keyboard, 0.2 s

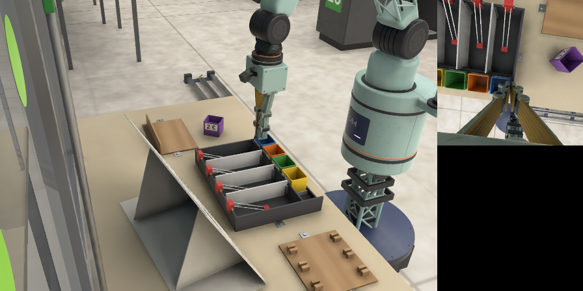R 145 682 1166, 0 100 0, -35 0 94, 2. Camera 754, 1 53 85, 100 -1 0

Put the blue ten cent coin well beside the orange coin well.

> z12
